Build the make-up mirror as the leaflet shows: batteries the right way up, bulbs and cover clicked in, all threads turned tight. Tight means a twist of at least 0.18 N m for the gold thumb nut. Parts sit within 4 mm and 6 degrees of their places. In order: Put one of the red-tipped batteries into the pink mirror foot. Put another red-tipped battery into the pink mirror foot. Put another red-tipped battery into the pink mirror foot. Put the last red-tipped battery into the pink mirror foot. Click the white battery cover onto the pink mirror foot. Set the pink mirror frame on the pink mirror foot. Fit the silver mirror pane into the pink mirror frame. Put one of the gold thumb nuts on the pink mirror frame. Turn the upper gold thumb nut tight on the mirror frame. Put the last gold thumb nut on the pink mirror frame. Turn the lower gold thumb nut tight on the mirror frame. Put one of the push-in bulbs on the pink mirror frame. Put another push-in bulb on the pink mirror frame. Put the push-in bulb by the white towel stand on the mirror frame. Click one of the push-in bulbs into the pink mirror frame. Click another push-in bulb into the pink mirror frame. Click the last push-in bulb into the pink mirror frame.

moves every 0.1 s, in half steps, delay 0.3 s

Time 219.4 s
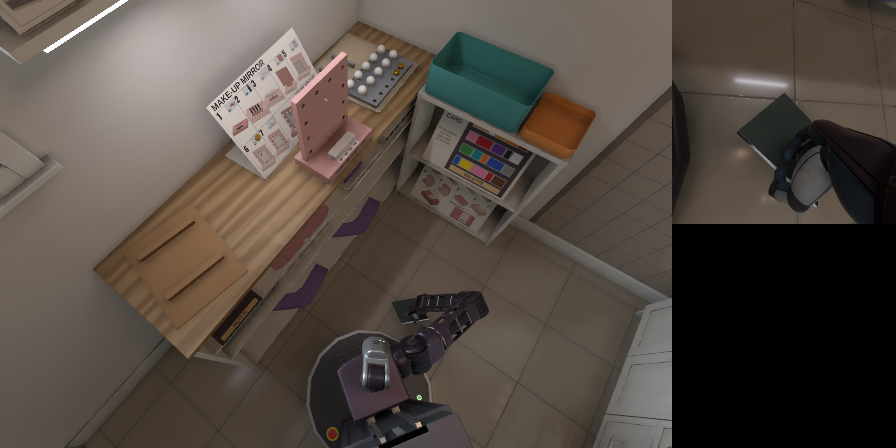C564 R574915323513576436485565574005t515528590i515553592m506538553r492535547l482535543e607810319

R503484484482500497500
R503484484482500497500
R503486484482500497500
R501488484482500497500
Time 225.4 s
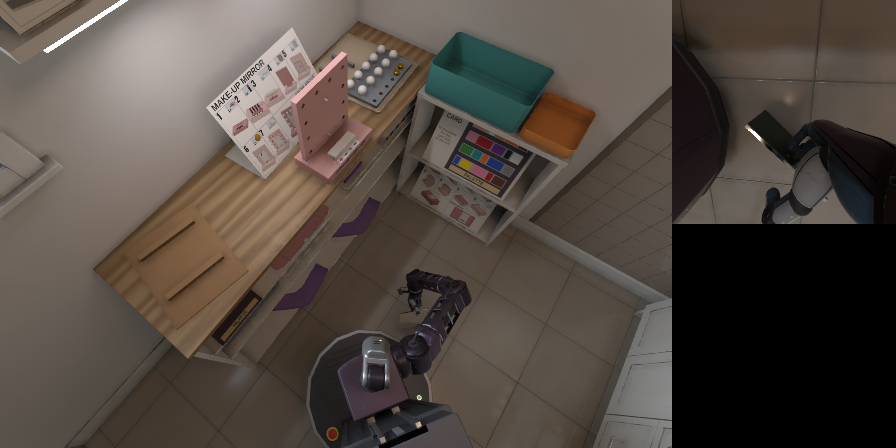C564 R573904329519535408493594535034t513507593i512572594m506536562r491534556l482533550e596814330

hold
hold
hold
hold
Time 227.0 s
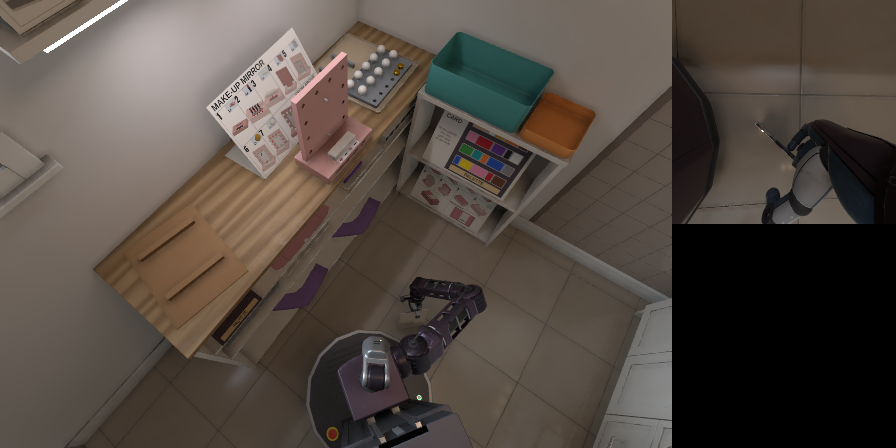C564 R572901327514562423490578562034t513507593i512572594m506536562r491534556l482533550e607806322

R499496492528500504500
R501498492528500504500
R499500492530500506500
R499500492528500506500
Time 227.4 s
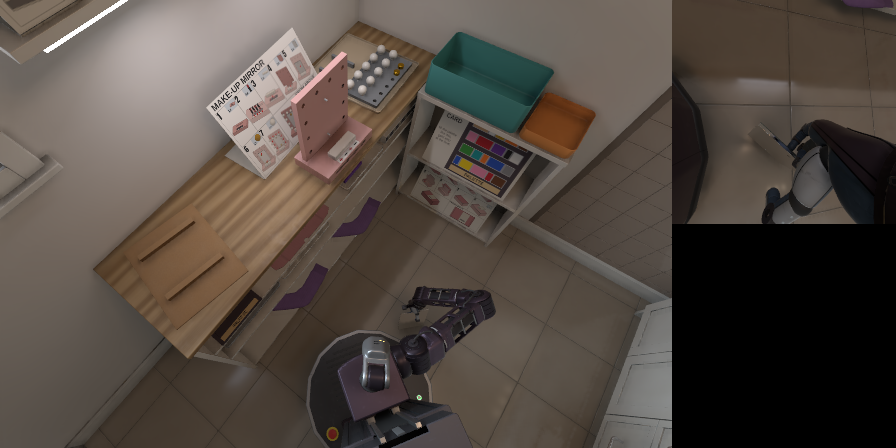C564 R571901326511578438487563576034t513507593i512572594m506536562r491534556l482533550e612802317

R501500492528500504500
R503502492528500504500
R503504492530500504500
R500506494530500504500
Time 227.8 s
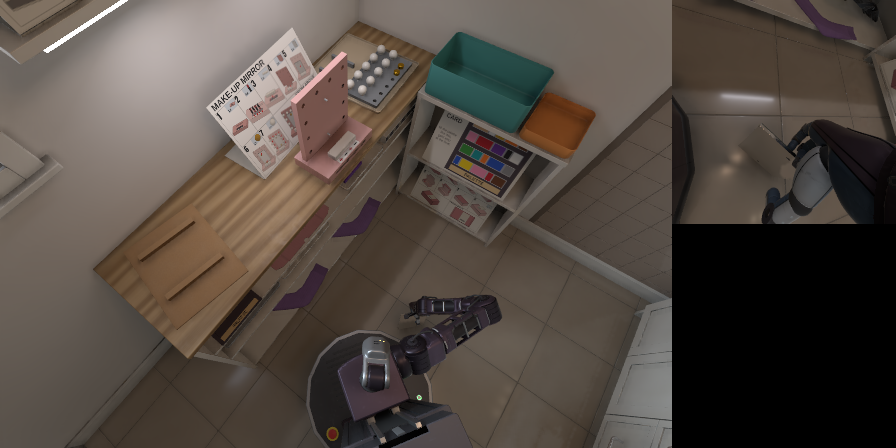C564 R571901325508589455485545588034t513507593i512572594m506536562r491534556l482533550e615801312

R500506494530500504500
R498506494530500506500
R500506494530500506500
R500506494528500504500
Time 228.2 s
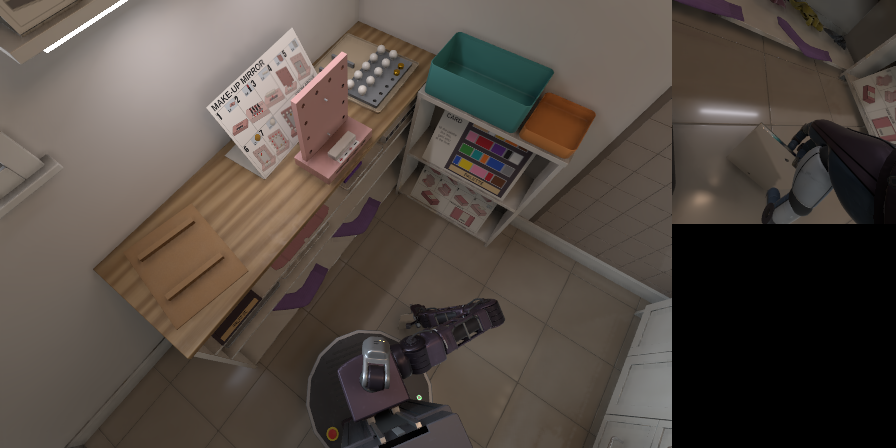C564 R571903324505597478483522596034t513507593i512572594m506536562r491534556l482533550e616802309

R500506496528500504500
R500506496530500504500
R500506496528500504500e492526501
R498506496522500504500
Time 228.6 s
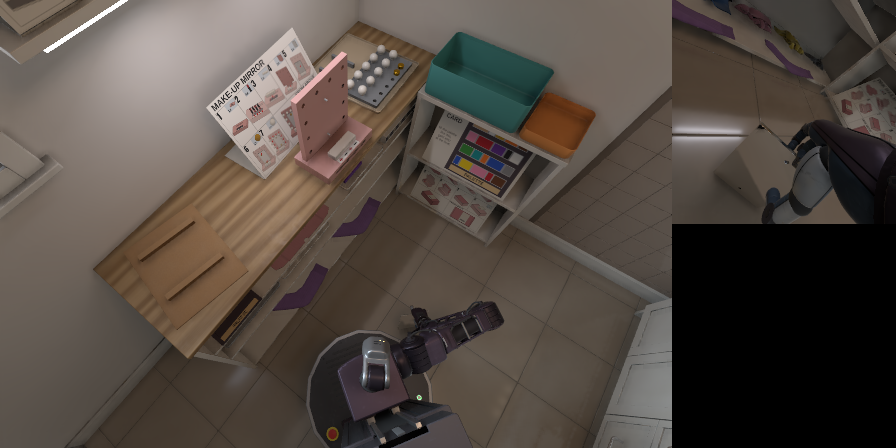C564 R571904323501600496483504598034t513507593i512572594m506536562r491534556l482533550e615806308

R498504500516500503500
hold
R500500500
hold
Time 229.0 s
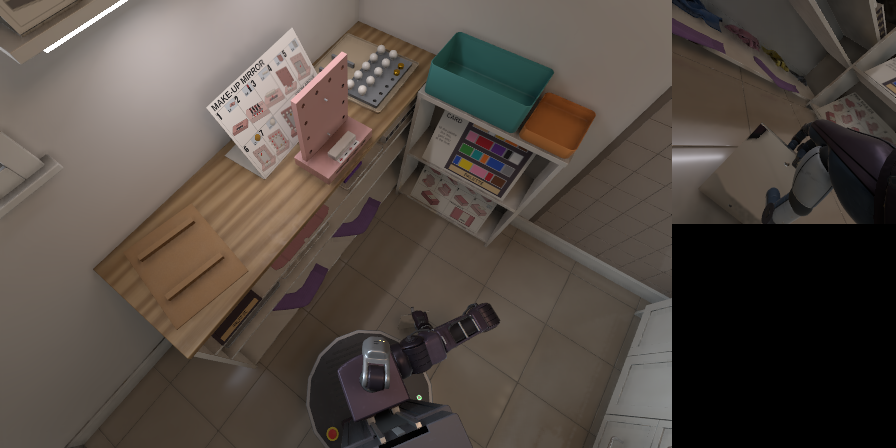C564 R571905323498599513483487598034t513507593i512572594m506536562r491534556l482533550e614811308

hold
R500502500
R500506498
R500508498
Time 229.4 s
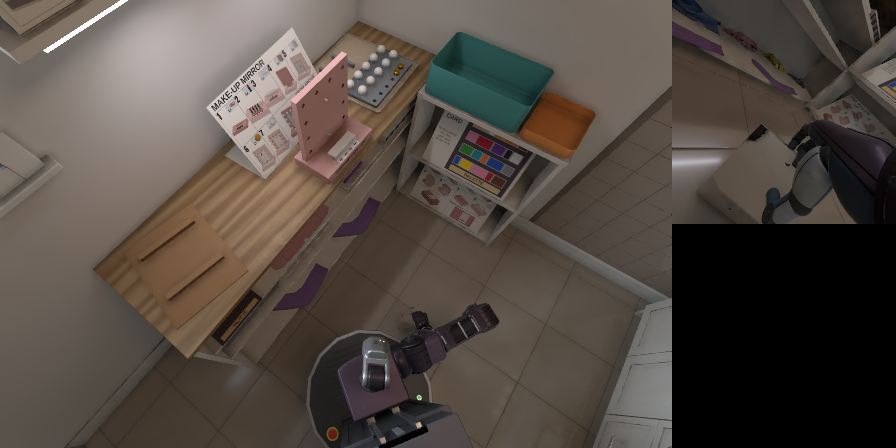C564 R571905323498599513483486598034t513507593i512572594m506536562r491534556l482533550e614811308

R500506498
R500504500
hold
Rm499500501
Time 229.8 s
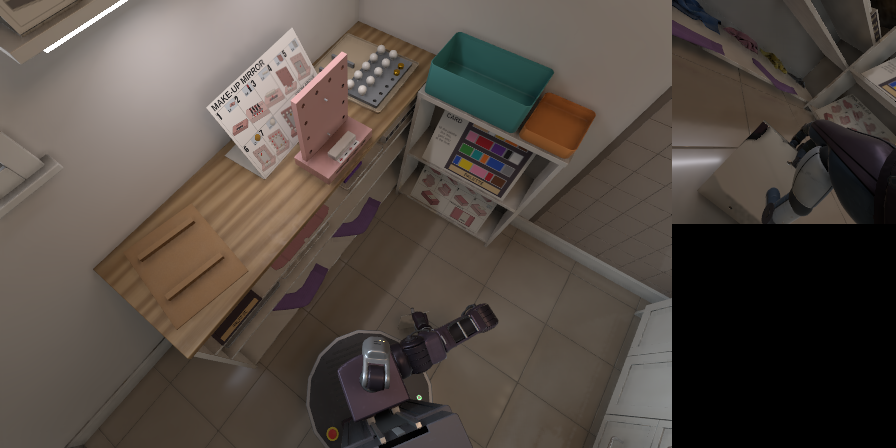C564 R571907323497599513483486598034t513507593i512572594m506536562r491534556l482533550e613812308

hold
hold
Rt500499503i500502504
Rt501494508i500507509
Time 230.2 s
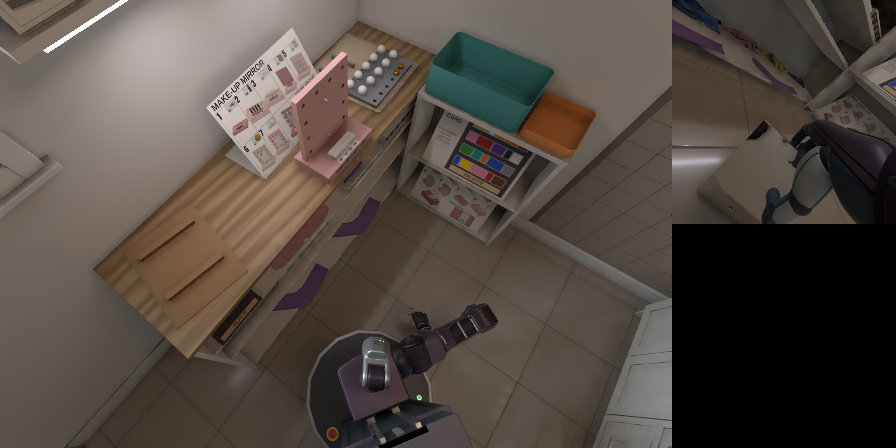C564 R571907323498599514483486598034t513507593i512572594m505537563r491534556l482533550e613812308

Rt501488510i500513509
Rt501485507i501511506
hold
Rt499495500i500503500
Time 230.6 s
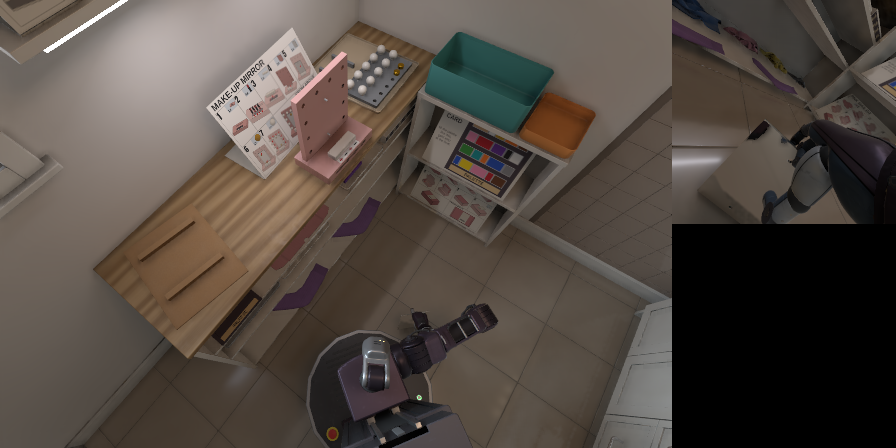C564 R571907323498599514483486598046t513501601i512581602m505537563r491534556l482533550e613812308

Rt499498500m501500499
hold
Rt500509501i500495501
Rt500513501i500489501
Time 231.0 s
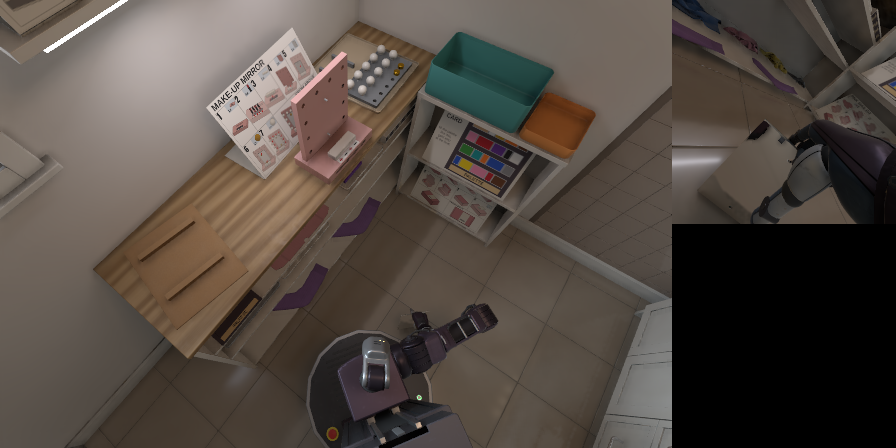C564 R571907323498599514483486598060t513490603i512589604m505537563r491534556l482533550e613812308

Rt500512501i500499500
Rt500509500i500506499
hold
hold
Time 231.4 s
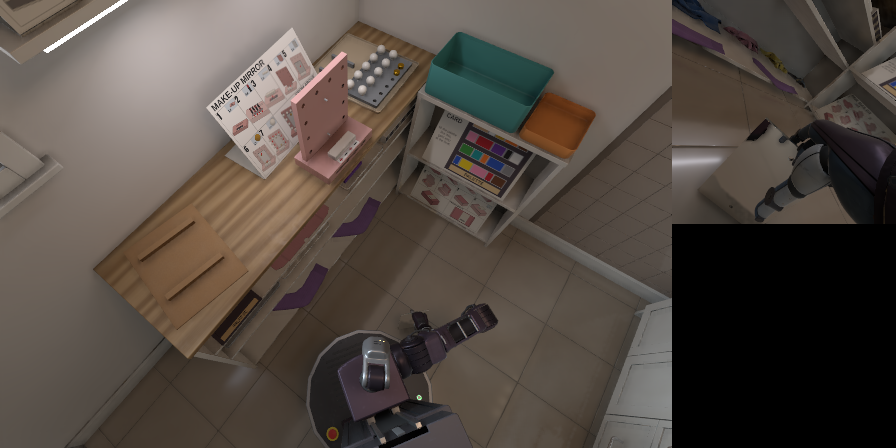C564 R571907323498599513483486598046t513500604i512581605m506537562r491534556l482533550e613812308

Rt500504499
Rt500509500
Rt500510500
Rt500508500
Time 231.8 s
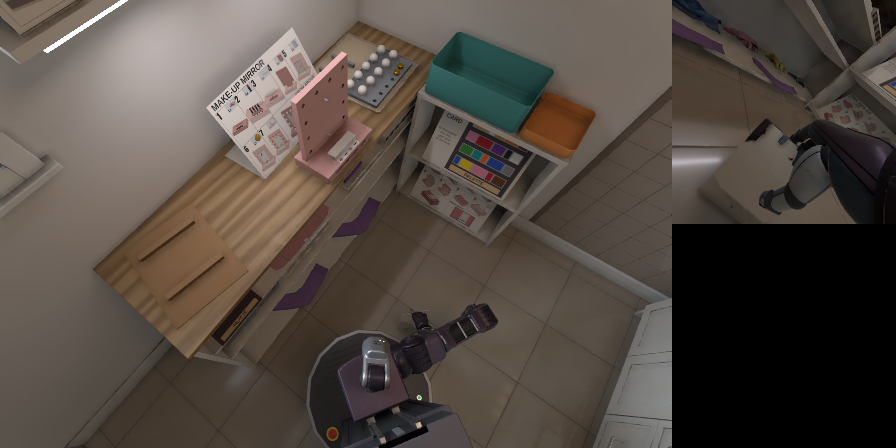C564 R571907323498599513483486598044t513507605i512589604m506537562r491534556l482533550e613812308

Rt500508500
Rt500506500
Rt500496499i500496501l500500499
Rt500500499i500490503m500500498r500500498l500500498
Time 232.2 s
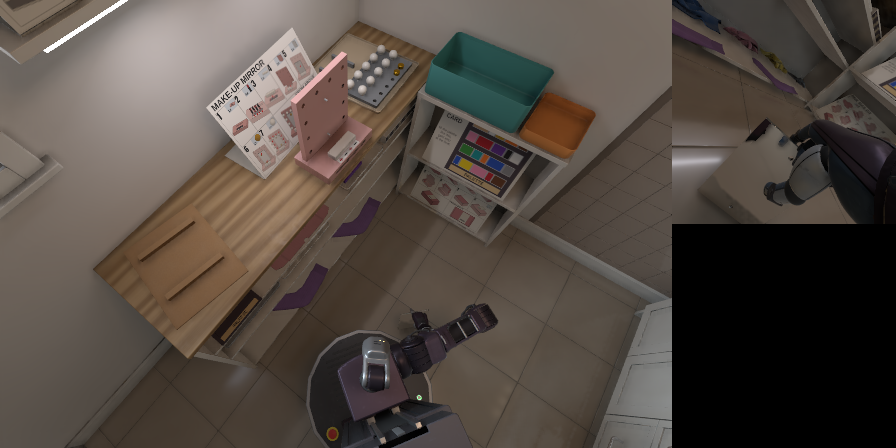C564 R571907323498599513483486598033t513518605i512589604m506537562r491534556l482533550e613812308

Rt501507498i501485504m500500497l501500498
Ri501487502r500500497l501501498
Rm500500497l501501498
Rt500504499i500495500m500500497r500500498l501500498
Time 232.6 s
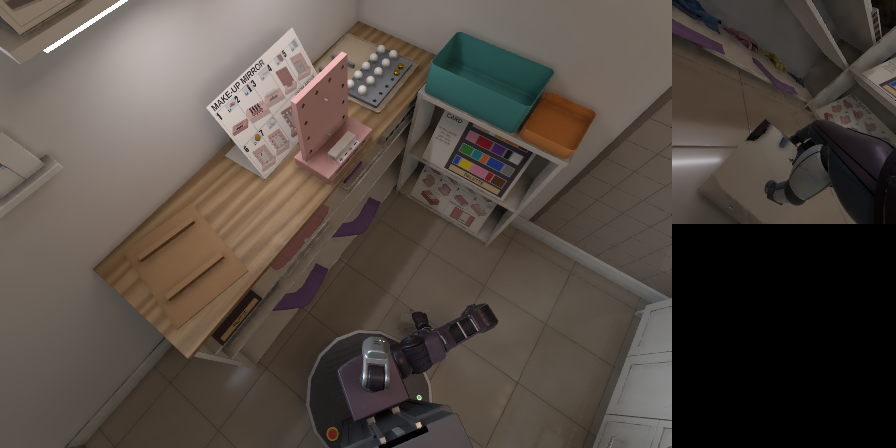C564 R571907323498599514483486598026t513520604i513580606m506537560r491534554l482533549e613812308

Rt500504500i500496500r500500498l500500498
Rt500504500i500496500m500500497r500500498l500500498
Ri500497499r500500498l500500498
Rt500503499i500497499m500500498r500500498l500500498
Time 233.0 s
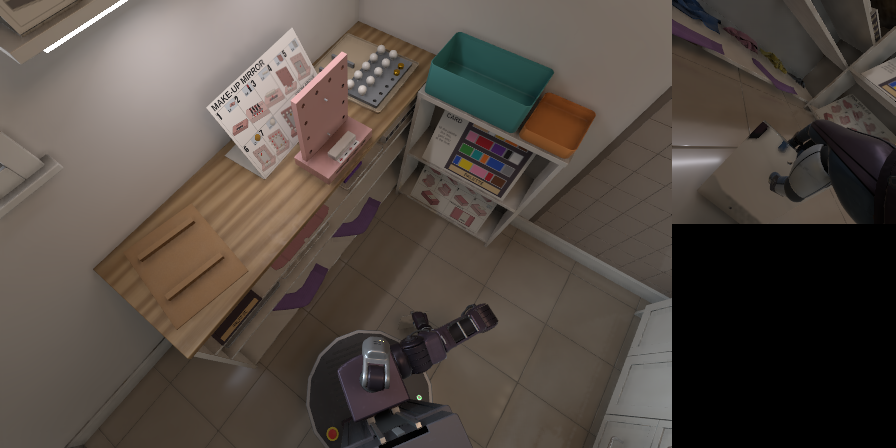C564 R571907323498599514483486598013t514528602i513570607m506537557r492534552l483533546e613812308

Rt500503499i500497499m500500498r500501498l500501498
Rt500504499i501489497r500501498
Rm500501498
Rr500501499l500501499
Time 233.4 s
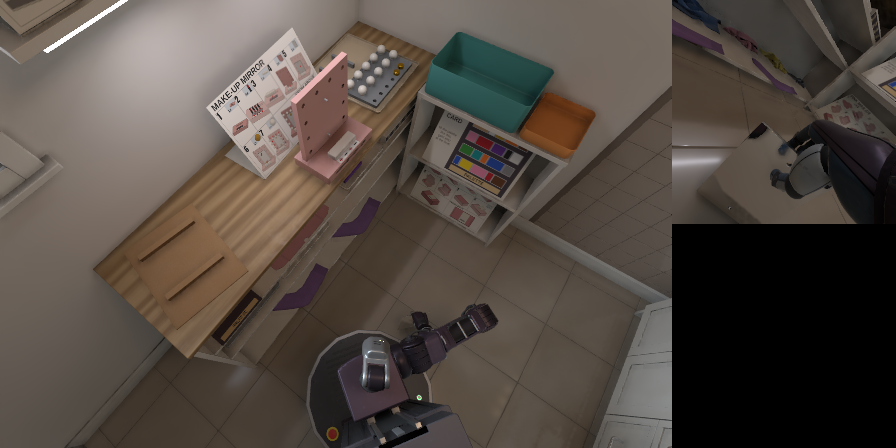C564 R571907323498599514483486598007t514531602i513566606m506537554r492534549l482534544e613812308

Rt500509499i500497500
Rr500501499
Rt500507499i500497500r500501499
Rt499482504i499498501m499499509r500499506l501498506
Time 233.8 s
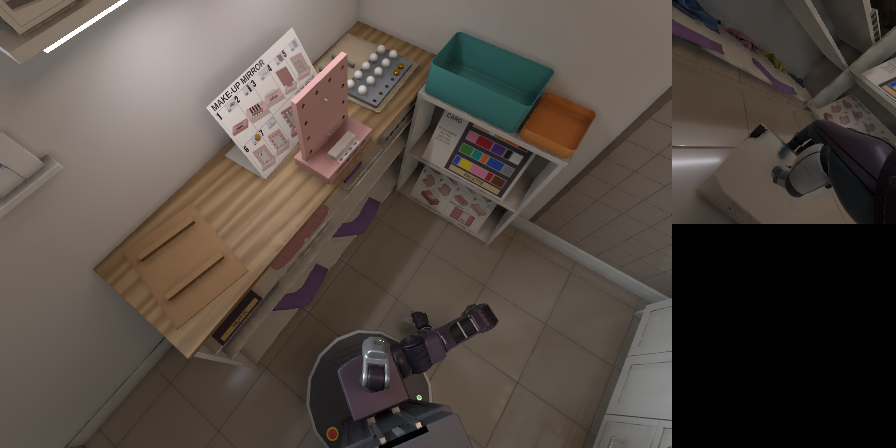C564 R571907323498599514483486598000t514538601i514559605m506538552r492535547l482535543e613812308

Rt499483504i499498501m499499510
Rt499484503i499497501m499500510
Ri499496500m500501507
R500502498m500501507r500500502l500500502
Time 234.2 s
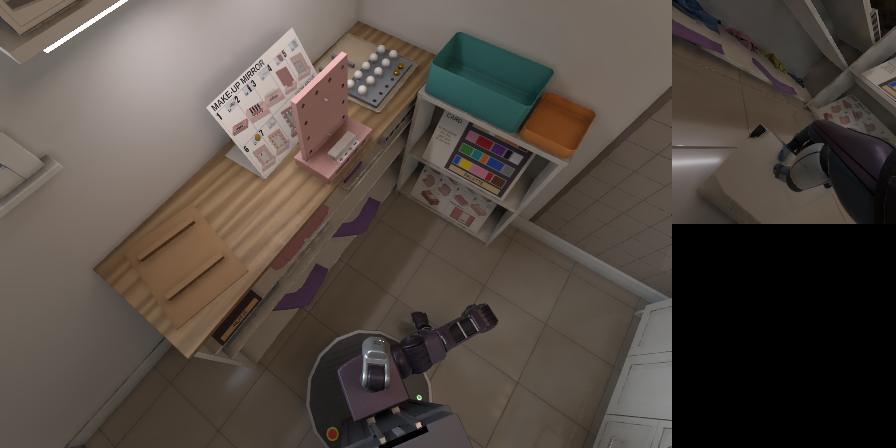C564 R571907323498599514483486598006t513529604i513559606m505536558r492534552l482533547e613812308

Ri500494499
Ri500493498m500502505
Ri501492498m500501504r500500501
R500502500
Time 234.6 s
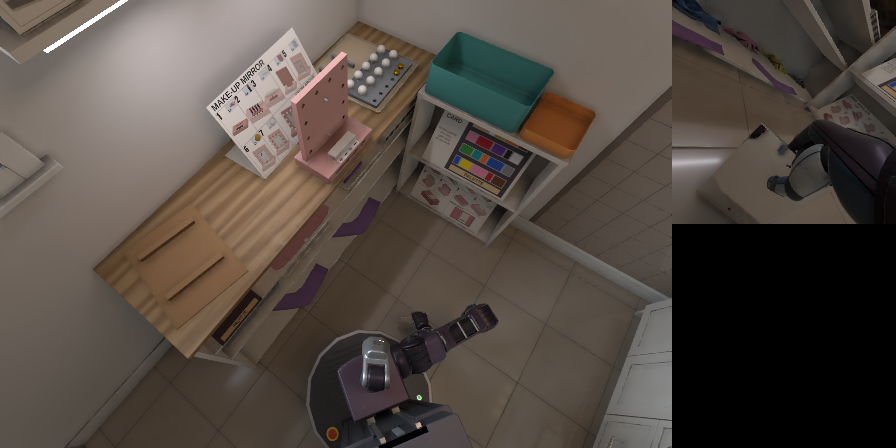C564 R571906323498599514483486598013t512523605i512560606m505536565r492534555l482533550e613812308

R500498500m499501502
R500496500i500502500m500499498
R500496500m500499496
R498494500i500503501
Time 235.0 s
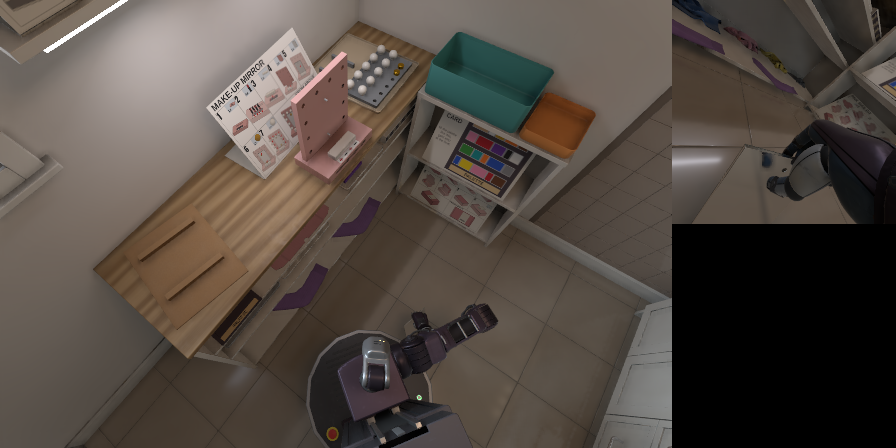C564 R571907323498599513483486598010t512522605i513553605m505537569r492534555l482533550e613812308

hold
R500496498m500500498
R500498496502500500500
R501498492
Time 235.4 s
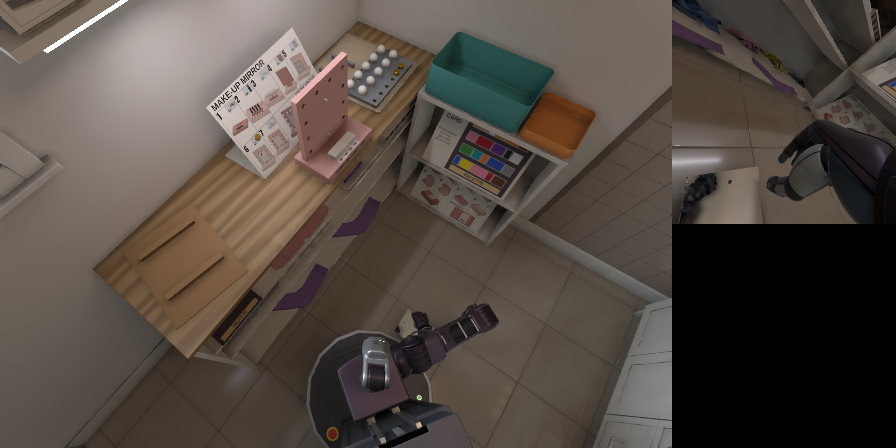C564 R571906323498599513483486598011t512522605i513556606m505536565r492534555l482533550e614811308

R501498490502500500500m500500499
R501496488
R501496488504500500500
R501496486
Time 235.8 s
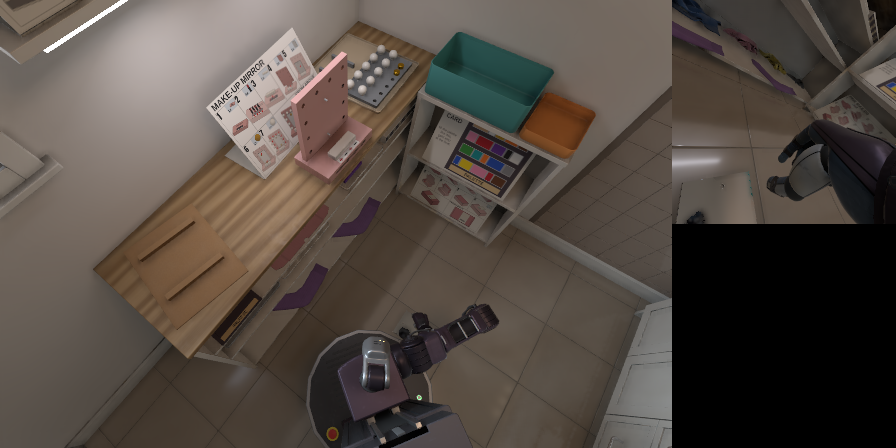C564 R571905321498599515483485597011t512522605i513556606m505536563r492534555l482533550e614812307

R501496486504500500500
R501496488
R501496488502500500500
R501496490502500500500
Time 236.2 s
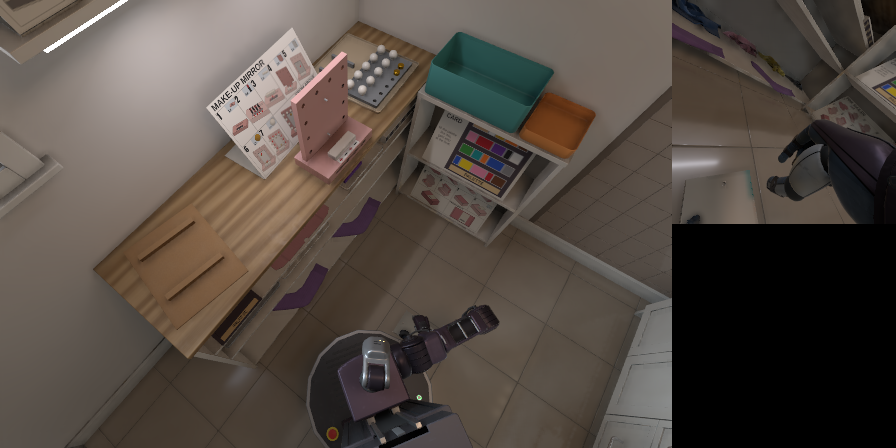C564 R572904319497599517483483597011t512522605i513556606m505537563r492534555l482533550e614812306

R500498494
hold
hold
hold
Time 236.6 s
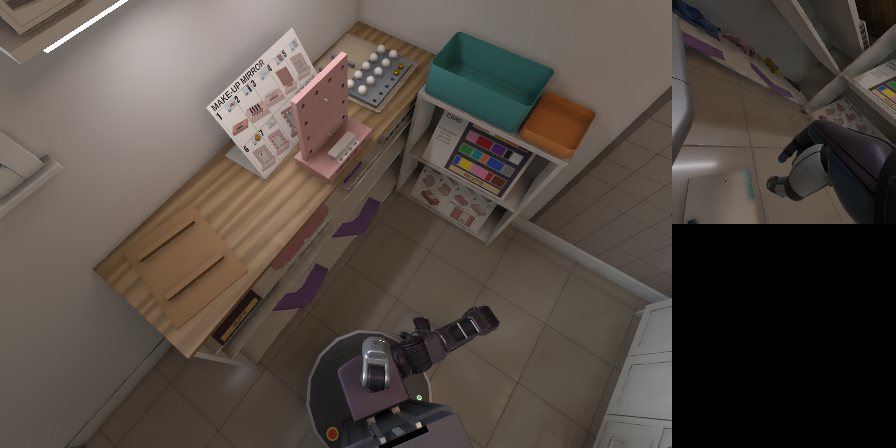C564 R572904317497598518483481597011t512522605i513556606m505536563r492534555l482533550e614812306

B499500496
B494498486
B488496471
R500498498502500500500 B481495456
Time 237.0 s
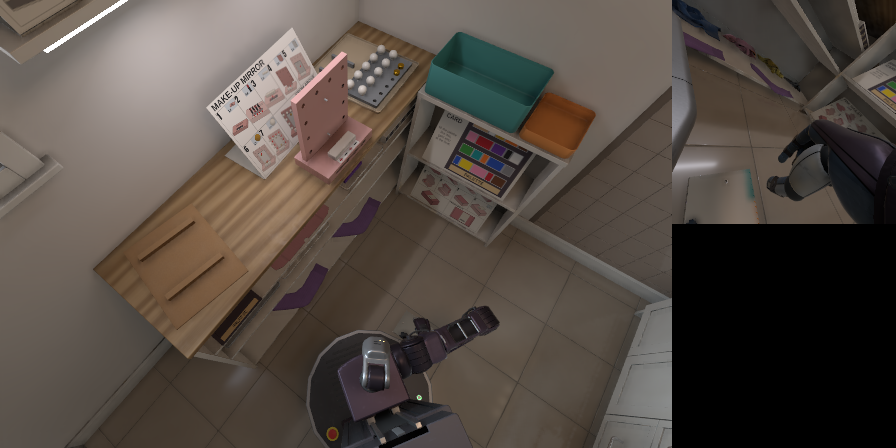C564 R572904316497598518484482597011t512522605i513556606m505536563r492534555l482533550e614812305

B477495444
B473494435
R500500500 B471493431
B471493430
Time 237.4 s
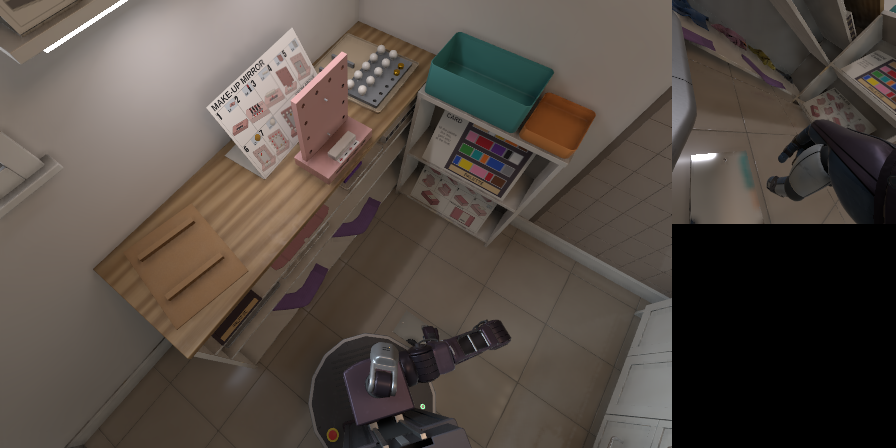C564 R585904302499598519496481598011t512522605i513556606m505536563r492534555l482533550e625813286

B472494433
B475494439
B479495449
B484496462
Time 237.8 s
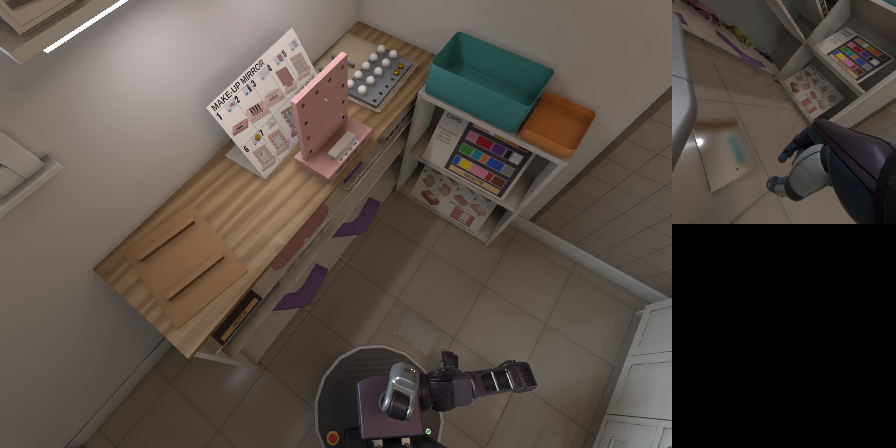C564 R603904273504598519518481596011t512522605i513556606m505536563r492534555l482533550e638813252

B491498477
hold
hold
hold
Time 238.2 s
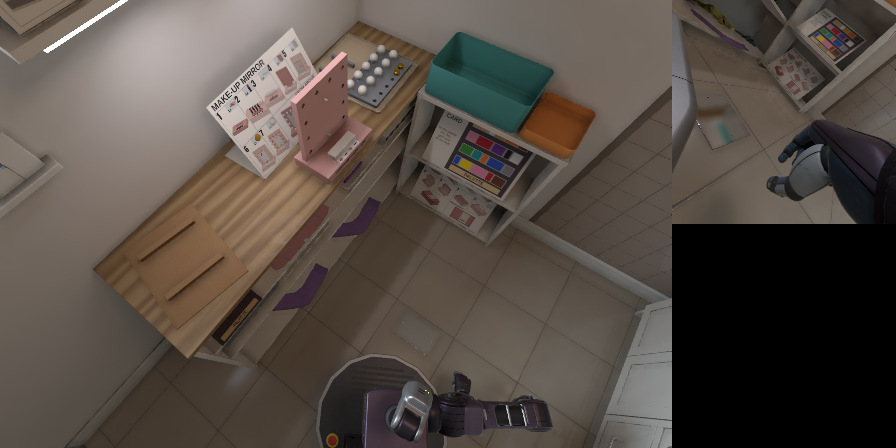C564 R608904259506598519528481594011t512522605i513556606m505536563r492534555l482533550e641813231

hold
hold
Rt500498500i499503500
Rt500490501i499512501
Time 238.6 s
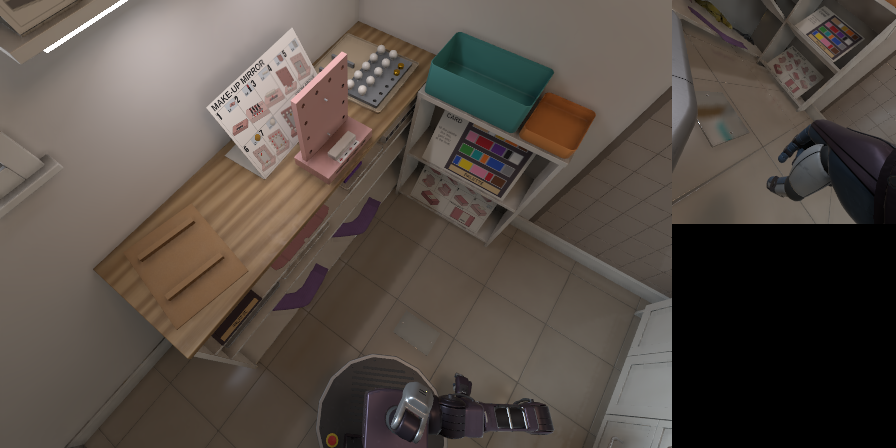C564 R608904259506598518528481594011t512522605i513556606m505536563r492534555l482533550e641813231

Rt500480501i499520501
Rt501476500i500527499
Rt501478498
Rt500485497i501512497
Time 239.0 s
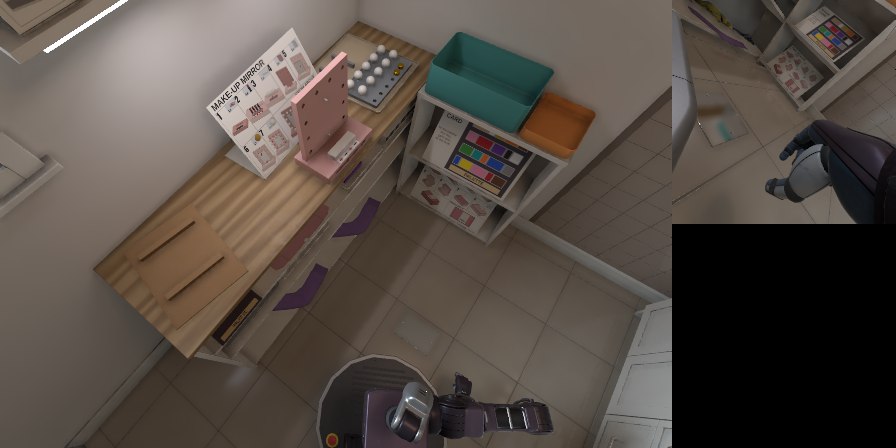C564 R608904259506598518528481594027t512513606i512568607m505536563r492534555l482533550e641813231

hold
hold
hold
hold
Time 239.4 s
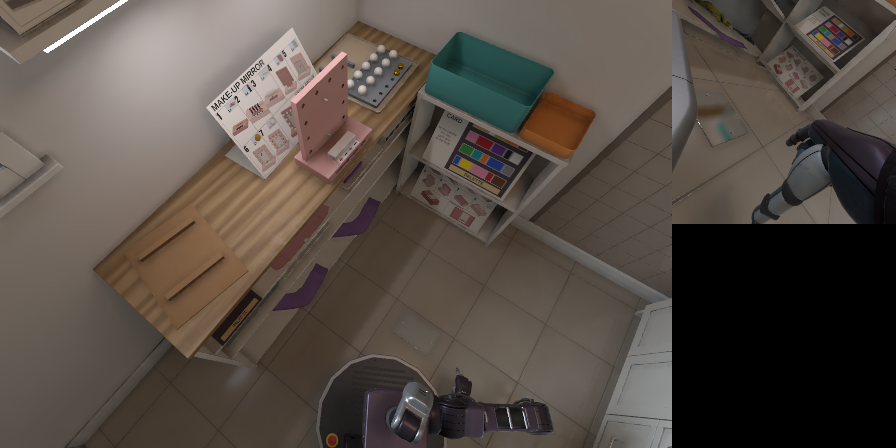C564 R608904259506598518528481594059t513490604i513588604m505536563r492534555l482533550e641813231

hold
hold
hold
hold
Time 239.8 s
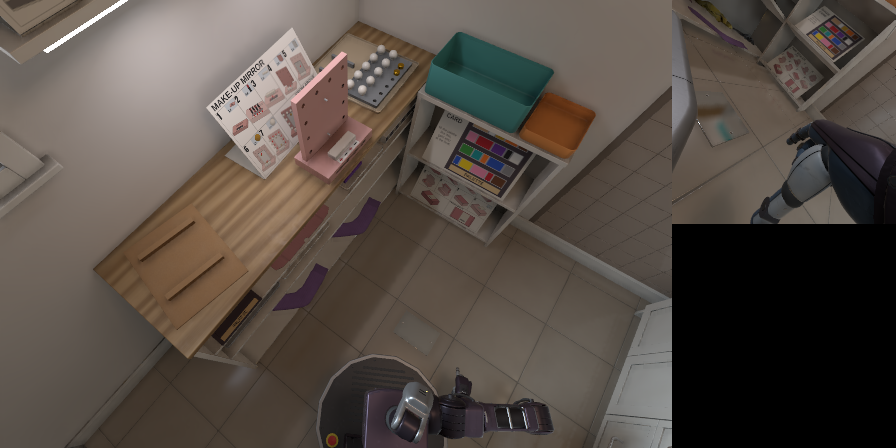C564 R608904259506598518528481594061t513489603i513589604m505536563r492534555l482533550e641813231

hold
hold
R498500504500498500500t500501501i500499501
R486502519498490500500t500509500i499490498
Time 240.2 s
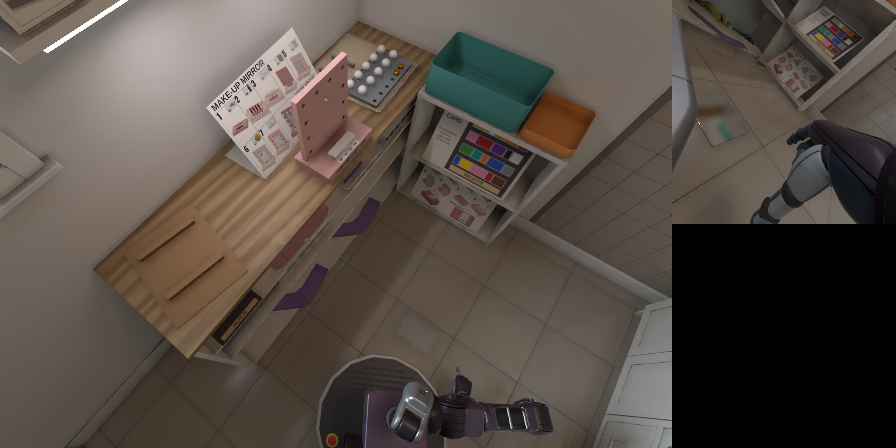C564 R608904259506598518528481594061t513489603i513589604m505536563r492534555l482533550e641813231

R475504540496482498500t500512497i500483490
R463504557492472497500t500512494i500485487
R456506569492466497500i501490490
R452508574492464497500i501490496
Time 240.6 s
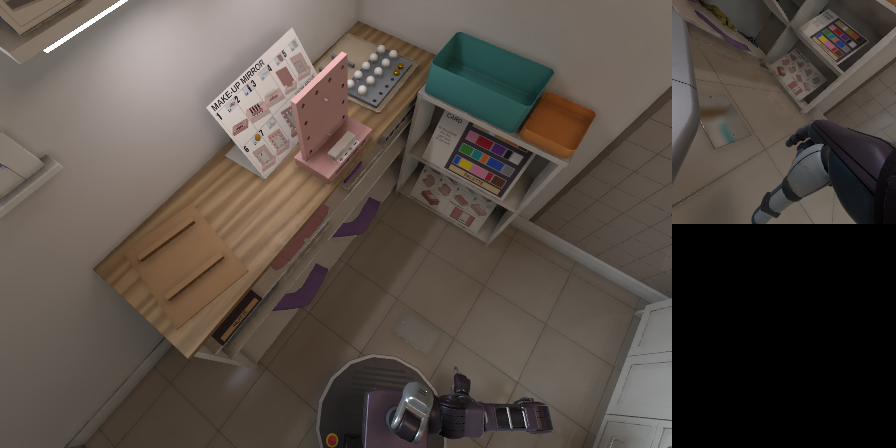C564 R606904263505598517521482596049t512495603i512577602m505536563r492534555l482533550e641813232

R452508574490464497500i501489499
R452506574490464497500t499496489i501490500
R452506574492464497500t499503488i500495500e490510553
R452508574492464497500t500510492i500497500e485510563
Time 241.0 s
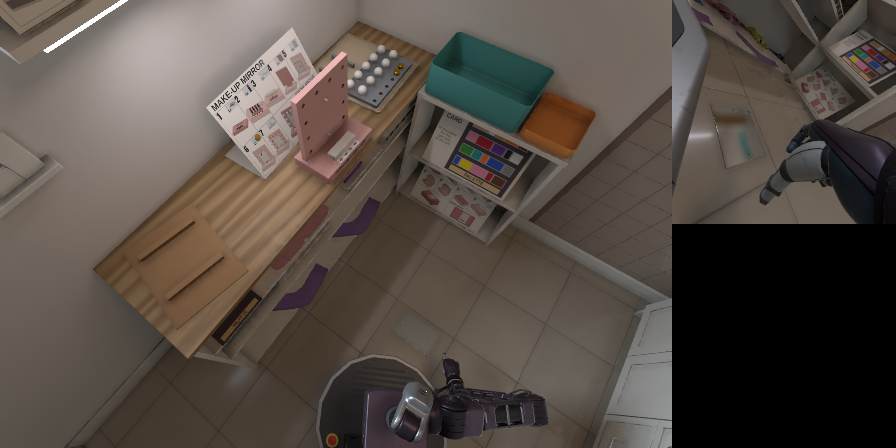C564 R596906278503599512496488599029t514507604i514562592m505536563r492534555l482533550e640815239

R452508574490462497500t501510495
R452506574490462497500t501509498
R452506572492464497500
R452506572492466497500t500501499i501496499m500500499r500500499l500500499
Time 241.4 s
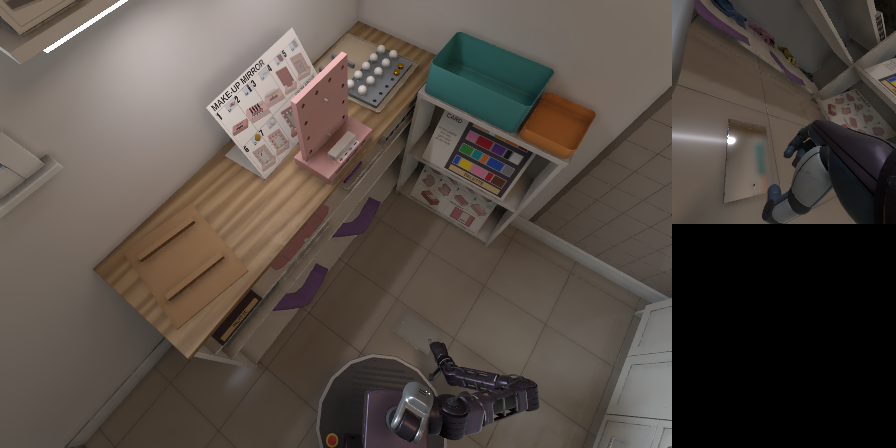C564 R586908294503600506469495595020t513514591i514557592m505536563r492534555l482533550e637818252

R452506572492464497500t500503500i500499500m500500499r500499500l500499500
R452506574492464497500m500501500l500500501
R452508572490464497500t501504500m500500501r500500501l500500501
R452506572490464497500t500501499i500499499m500500501
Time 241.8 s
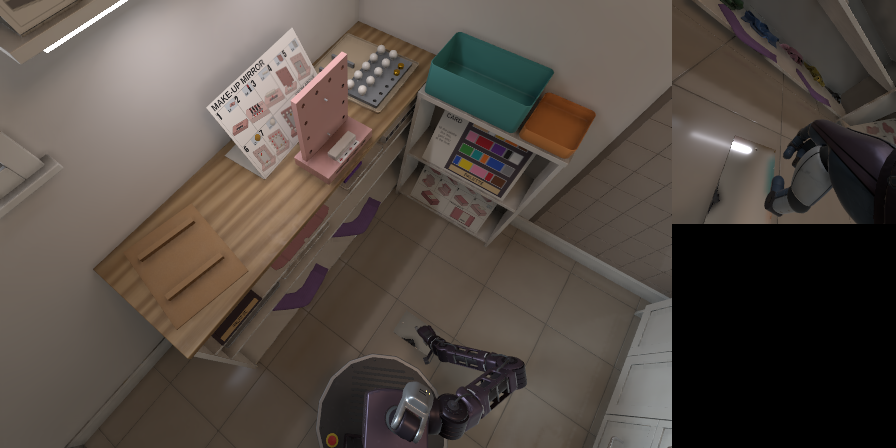C564 R576910309504600501444501583014t514519590i515554591m505536562r492534555l482533550e630818269

R456504569492466497500t500501500i500501500
R465504555494474498500t500501500i500501500
R472502542496482498500
R486500521498490498500
